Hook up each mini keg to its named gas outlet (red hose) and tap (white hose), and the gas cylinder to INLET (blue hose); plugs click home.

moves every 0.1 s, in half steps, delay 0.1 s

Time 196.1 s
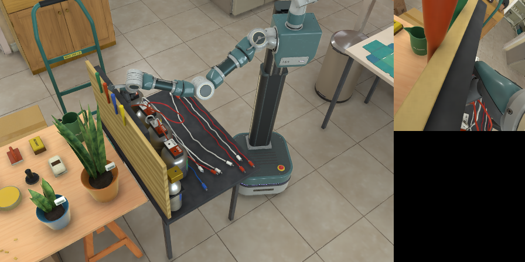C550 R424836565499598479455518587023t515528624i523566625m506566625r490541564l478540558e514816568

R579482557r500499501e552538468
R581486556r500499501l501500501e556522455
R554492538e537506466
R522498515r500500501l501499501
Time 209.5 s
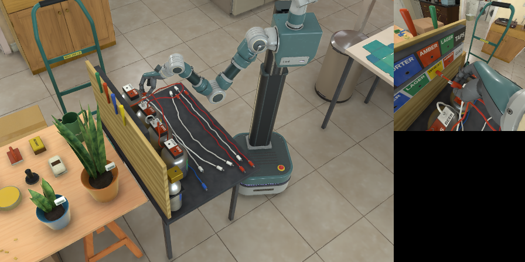C550 R440828576470587461426504567011t516533624i524559625m507560625r490543556l478542551e524846599

R430548545500528472500
R427556537498528476500
R428554531497526482500
R454536519498518490500
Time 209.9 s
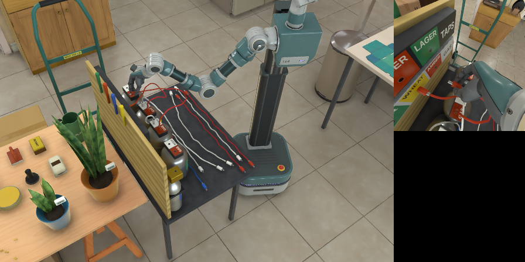C550 R424839585480591465443518580011t515533624i524559625m507561625r490543556l478542551e515837597

hold
hold
hold
R502500500
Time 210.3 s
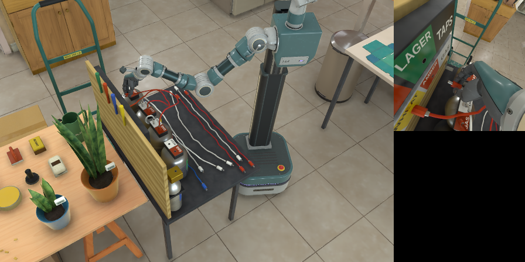C550 R420842587481592466448520583011t515533624i524559625m507561625r490543556l478542551e514836597

Rt502519494m499491496
hold
hold
hold
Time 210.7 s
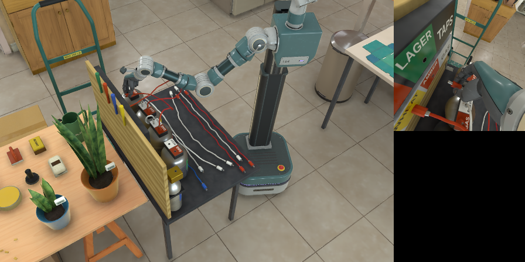C550 R420842587480592466448520583011t515533624i524559625m506560625r490543556l478542551e514836597

hold
hold
hold
hold
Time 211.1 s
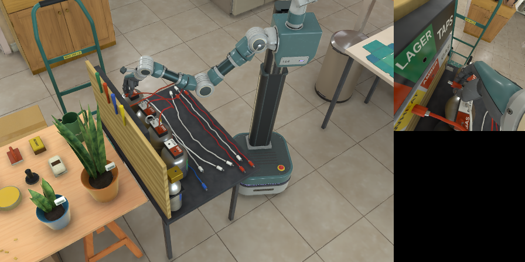C550 R420842587480592466448520583011t515533624i524559625m506560625r490543556l478542551e514836597

hold
R489494494506500487500
R474492486514498476500
R467490483518498473500
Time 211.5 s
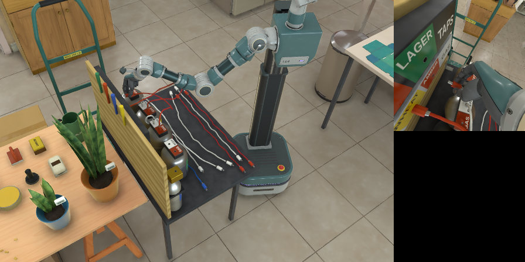C550 R419842586483593467448520583011t515533624i524559625m506560625r490543556l478542551e512833596

R471492484516500475500
R476492486512500484500
R480494489507500491500
R489498494
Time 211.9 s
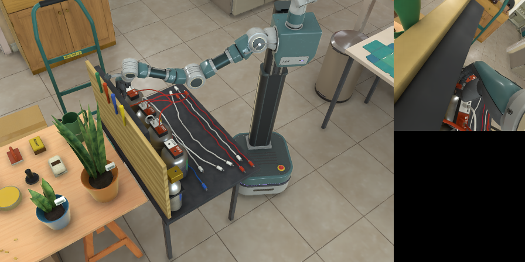C550 R412841582501598479451519585011t515533624i524559625m506560625r490543556l478542551e501815594

hold
hold
hold
hold
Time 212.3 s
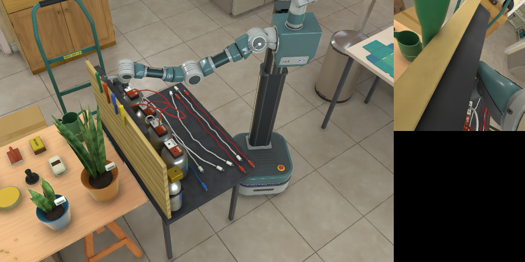C550 R411841581502598479451519585011t515533624i524559625m506560625r490543556l478542551e500813593

hold
R504498501
hold
hold
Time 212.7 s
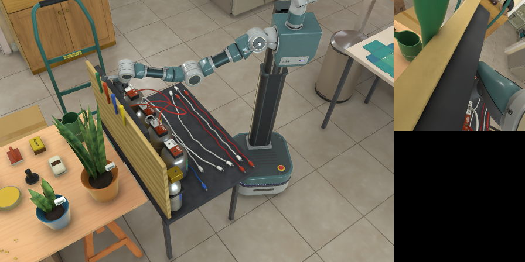C550 R411840581502598479451519585011t515533624i524559625m506560625r490543556l478542551e500813593

hold
hold
R498498498
R493498495
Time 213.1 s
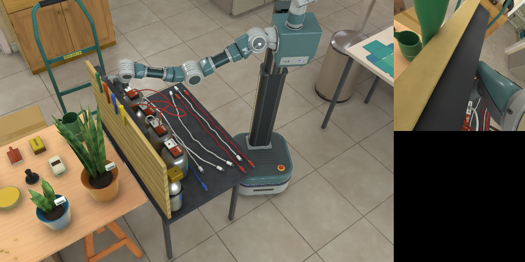C550 R411841581502598479451519585011t515533624i524559625m506560625r490543556l478542551e500813593

R491496493
R493494495
hold
hold
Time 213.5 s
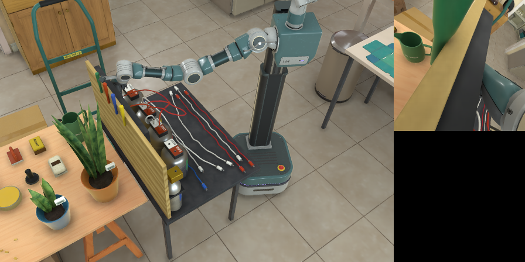C550 R409840579502598479451519585011t514533624i524559625m506561625r490543556l478542551e499809593

hold
hold
R501496494t505524491i498488496m499489495
R498496486t506531486i497484494m499486493
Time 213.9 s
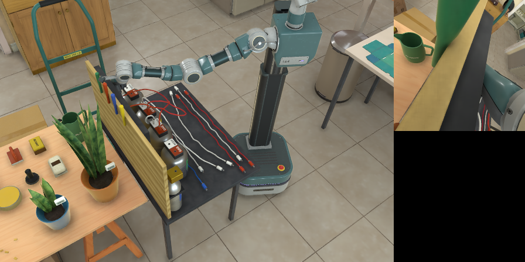C550 R409840579502598479451519585011t514533624i524559625m506561625r490543556l478542551e499809593

R498494484t506532485i497483493m499485492
R498496486t506533485i496481492m500483492
R497498490t505532485i496480491
R497500494
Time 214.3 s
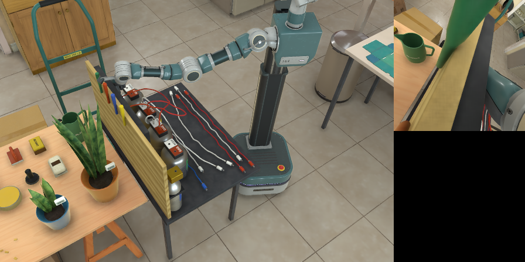C550 R408840578502598479452519586010t514535624i523560626m507561625r490543556l478542551e498805591

R500500502t506532485
R501500508
R503500508
R503498504
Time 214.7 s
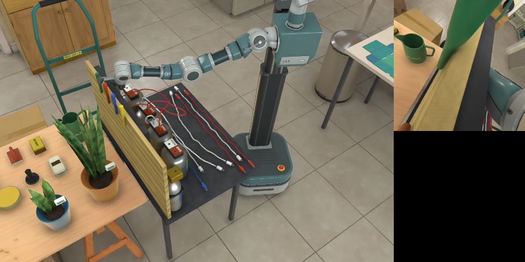C550 R408840578502598479451519585010t514534624i524559625m508560625r490543556l478542551e498806592

Rt507533485i496481492
hold
Rt506526489i496486494m497487494
Rt501509497i498495498m499496498
Rt499500500i500501500m500501500
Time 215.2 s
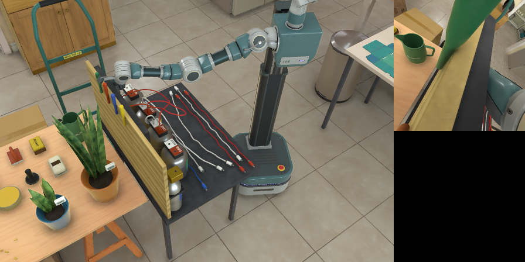C550 R407840578502598479451519585011t514533624i524559625m507560625r490543556l478542551e498806592

R504498501t500499500i501502500m501501500
Rt501499500i501502500m501502500
Rt501499500i500503500m501502500
Rt501496500i500505500m500505500r500499502l500499501
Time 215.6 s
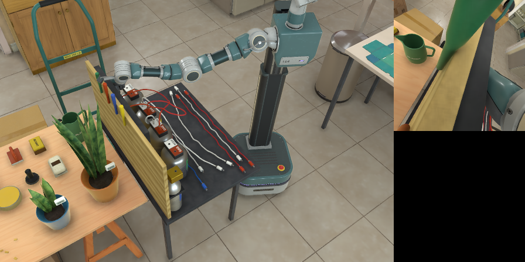C550 R407840578502598479451519585016t514530624i524561625m509562625r490543556l478542551e498806592

Ri500506500m499503500
Rt501497499i499505500m498502500r500499505l501498505
Rt502499499i499504500m498500500l501499504
Rt502500500r500499507l501499506
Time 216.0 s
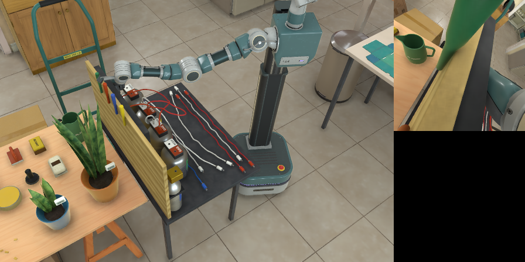C550 R407840578502598479451519585024t514527624i524566625m507566625r490541559l478540554e498806592

Rr500499506l500499505
R506496501t500507499i500497500m500497499r500499503l500500503
Rt501514497i500493499m499493498r500500498l500501498
R507492503t501517495i499491498m499492497l501500497
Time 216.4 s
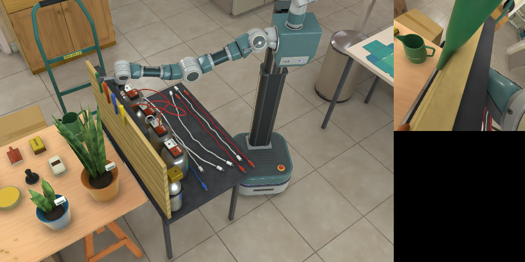C550 R407840578502598479451519585016t515532623i523565625m506563624r490540565l478540558e498806592

R514482512t500496501i500501500m500503501r500500502l500500501
R528470524t499492502i501504501r500500502l500500502
R550472537m501505502r500500502l500500502
R570478548t500496501m500502501
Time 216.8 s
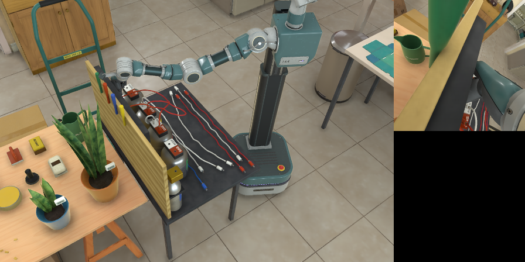C550 R412835582501598479451519585022t515528624i524565625m506565625r490540565l479540559e500813594

R583484556
R583486556t500501500m500499500e531566530
R554492538
hold
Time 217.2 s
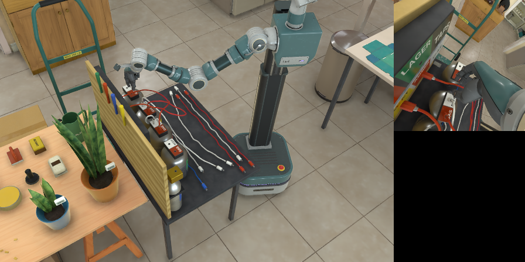C550 R427832593501598479451519585022t515528625i524565625m506565626r490540566l479539559e506827599

R504500501
R502500500
R508496497500498500500
R532488473497486507500e520520475
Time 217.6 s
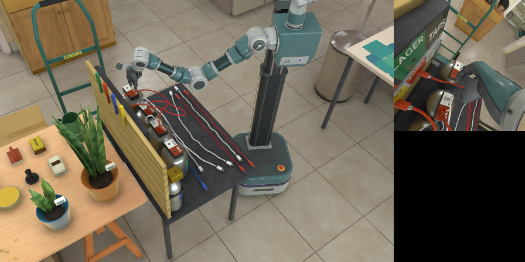C550 R427832592502598479451519585022t515528625i524565625m506565626r490540566l479539559e506827599

R559480447496474515500e543540449
R566476431495470521500e554546443
R560474432493470523500
R555474435489470524500
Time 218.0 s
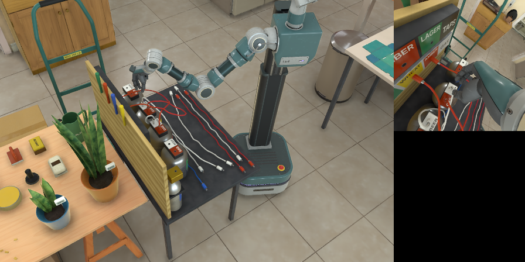C550 R439828580493597475433514573022t515528625i524565625m506565626r490540566l479539559e516836590

R553476437487470524500
R555478435487470522500
R559480434487470520500
R563482434487470518500
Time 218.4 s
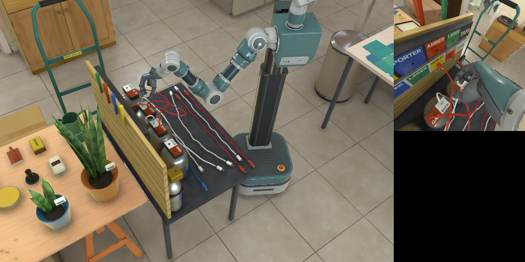C550 R450823566484592464417507556022t515528625i524565625m506565626r490540566l479539559e526843586

R565486433486468516500e543528491
R569490435486466514500e546528495
R574498438486464512500e550530496
R577506438487464510500e556530497
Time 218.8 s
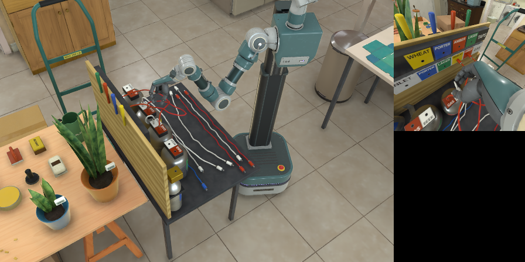C550 R462821553483587453407502537022t515528625i524565625m506565626r490540566l479539559e533847585

R582516439489462506500e559530501
R586526442492462501500e559530505
R589534448496462499500
R590542452498464498500
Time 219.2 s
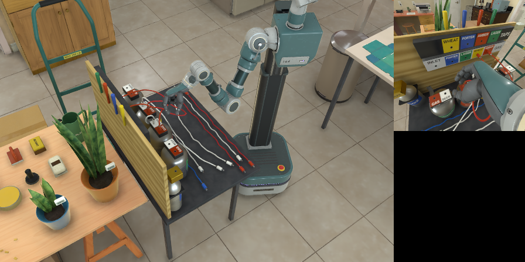C550 R479825539494583445401500511022t515528625i524565625m506565626r490540566l479539559e545854585

R589548458502464498500e555528528
R589554462506466497500e529526560
R588558468508468497500e501522587
R589564472510468497500e492516590
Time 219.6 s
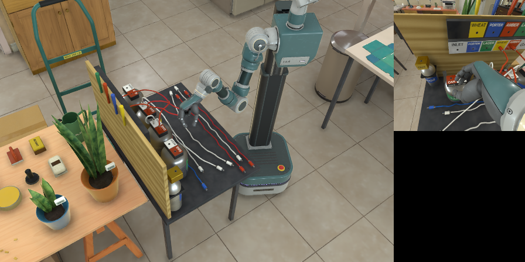C550 R498835530509584447401501486022t515528625i524565625m506565626r490540566l479539559e556860592

R589564474512468496500e486510583
R590566478514470498500e492504568
R588568482516470502500e486500565
R585574489517470504500e493500560
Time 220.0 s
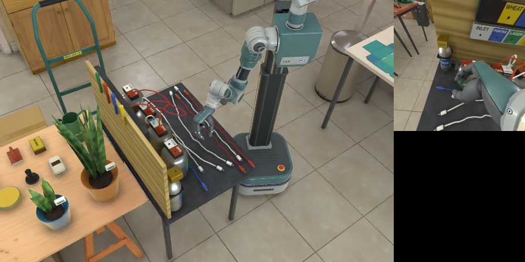C550 R517849525520589458406505465022t515528625i524565625m506565626r490540566l479539559e554862609

R580578496515470506500e506500552
R579582500516470510500e510500551
R576584507516468512500e498496553
R569588514514468514500e490492556
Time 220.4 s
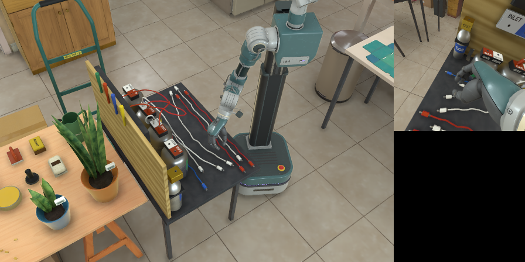C550 R534866525522594474416505446022t515528625i524565625m506565626r491540566l479539559e555862621

R560590521513470516500e484486557
R549596527513472516500e489484558
R537600531511474517500e498486555
R527606528506482513500e509492545
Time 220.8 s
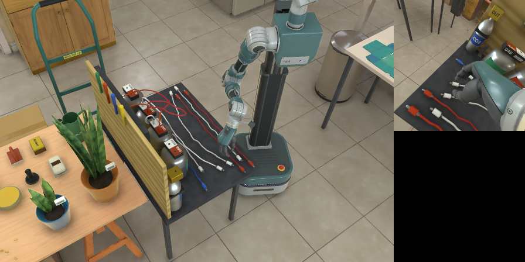C550 R546889530514598489431502428022t515528625i524565625m506565626r490540566l479539559e553859635

R517600522503490510500e513496532
R508564513503494506500
hold
R502500500
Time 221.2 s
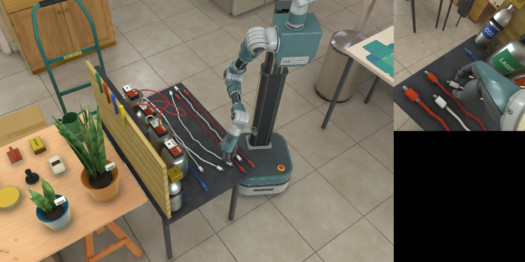C550 R548903533509599492435500424022t515528625i524565625m506565626r490540566l479539559e555859639

R502498500
hold
hold
R500498500
hold
R500500500
R500500500
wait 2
R495514493500502500500
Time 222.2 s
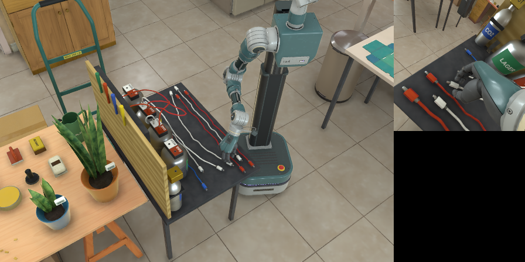C550 R547903533510599492435500424022t515528625i524565625m506565626r491540566l479539559e554859639

R488528488498504502500
R491536491
R498532498
R502520502500500500500
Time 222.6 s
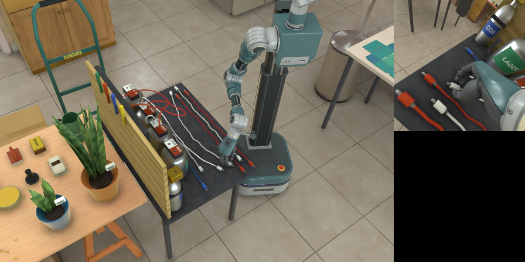C550 R545909531509599492433500426022t515528625i524565625m506565626r491540566l479539559e556860637

hold
hold
R503508504t500503500i500498501m500498501
R503512506t500506500i500496501m500496501
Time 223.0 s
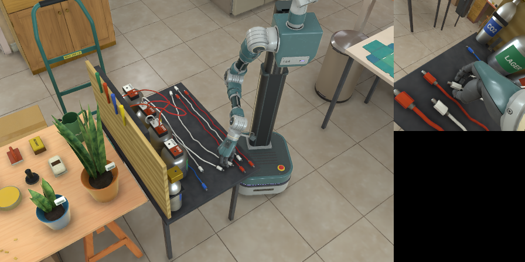C550 R545910531508599491433499426021t515529625i524565625m506564625r490540566l479539559e556860637

Ri500495500
R503514508t500506499i500493499m500496500
R503514506t500501499i500493499m500501500
Rt500507498i499497499m500498499
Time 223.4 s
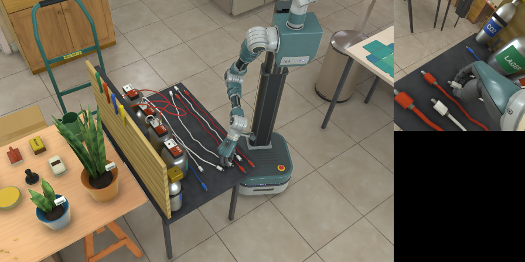C550 R545910531508599490433498426014t515532625i525560626m507562625r491540566l479539559e556859638

Rt502520493i498492497m499492497r500500498l500500498
Rt504531487i497486494m499486494r500500497
Rt504534485i497484493m499485494l501500497
Rr500500497
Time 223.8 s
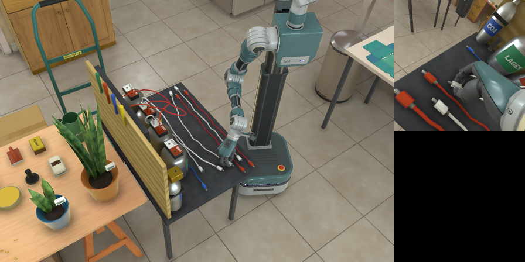C550 R546910531509599491433499426011t515534624i524559625m506561624r491540563l479539557e556860638

Rr500500497l501501498
Rl500500498
R501510504t504531486m499487495r499500497l500500498
R500504500t503528488i497486495m499488496l500500498
R502496498t503526489i497487495m499489496r500501497l500501498
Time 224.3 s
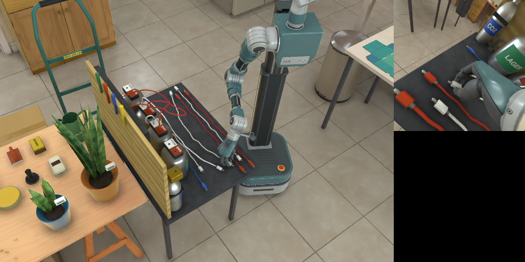C550 R545910531509599491433499426011t515534624i524559625m507561624r490540560l479540554e556860638

R502486498t503525490i497488495m499490496r500501498l500501498
R502478500t503524491
R502482500t502520493i498490497m500492497r500501499l500501499
R502492502t502516495i499492498m500494498l500501499
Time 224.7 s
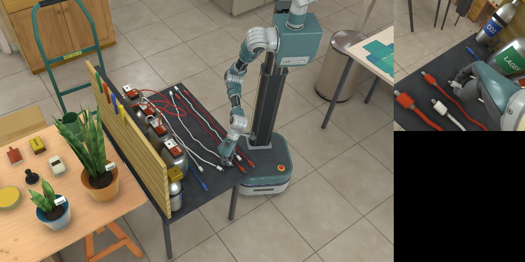C550 R545908531509599492433500426011t515534624i523560625m506561625r490541557l478541552e556860637

Rr500501499
Rt501515495i499491497r499501499
R500492500498502500500r499502499
R496458499492512503500e490496503
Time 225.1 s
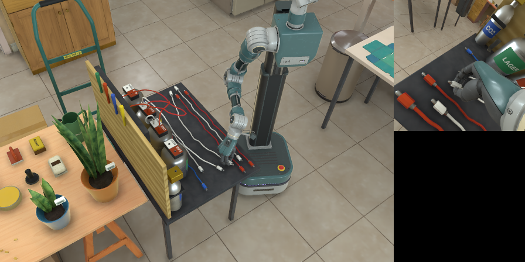C550 R545907531509599492433500426012t515534624i524560626m506561625r490542556l478542551e556860637

R491422497485522506500e491494505
R485410496479526511500e497496507
R483416495476526514500t501517494m500492496e495498505
R478422491474526518500t502519493i498490496e502502500
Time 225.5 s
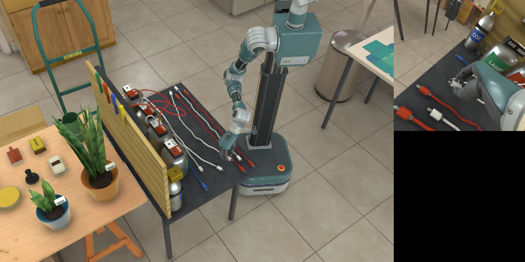C550 R543892530501598479423488437012t515534624i524560626m506561625r490543556l478542551e554859638

R474424488475526520500t502521492i498489496m499491496e498502490
R470424490477526520500e493502483
R469424493479528519500e499506480
R465422493479530519500e512510472
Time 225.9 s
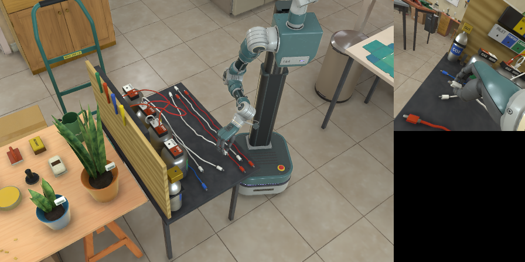C550 R536875527483592464416467457011t515534624i524560626m506561625r490543556l478542551e554860636

R461420494481530519500
R457416496483532519500e501510455
R453414497485534519500e492508445
R449412500487534518500e494508434
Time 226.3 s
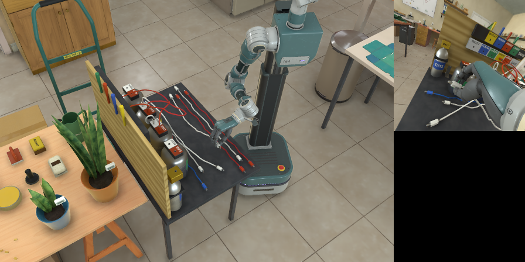C550 R526858526462582458415451482011t515534624i524560626m506561625r490543556l478542551e555862626

R444410503490536516500e497508428
R439410509492538511500e492502422
R432414516493540507500e486496421
R423422528494540503500e486492423
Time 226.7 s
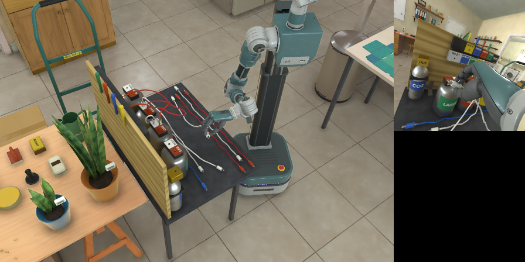C550 R513839527444575465418443508011t515534624i524560626m506561625r490543556l478542551e554862611

R418428535496540499500e506494420
R414436544497538492500e522492418
R413446552496536486500e516486419
R408460561495534483500e504482422
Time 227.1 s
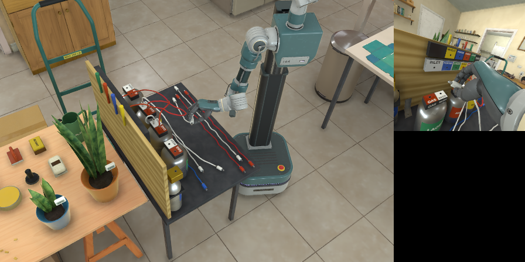C550 R495825535439577479422447532011t515534624i524560626m506561625r490543556l478542551e556860594

R407470567493532481500e493476426
R408480573490530477500e476472437
R409486577490526475500e463466445
R407488579488524474500e462458439
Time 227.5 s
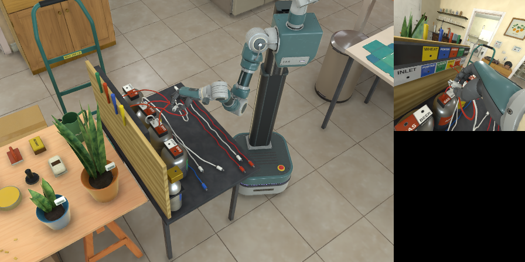C550 R476821549449585487424462552011t515534624i524560626m506561625r490543556l478542551e552854580

R407492579486522474500e458450436
R407494579482520474500
R405494581480518473500
R403494582478518473500
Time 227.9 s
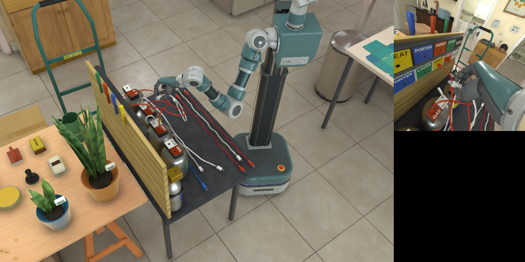C550 R460820563463592484427481565011t515534624i524560626m506561625r490543556l478542551e545846570

R405496579476516475500t501520493
R404496571474516478500
R399496566472516478500e404418519
R396496558475518482500
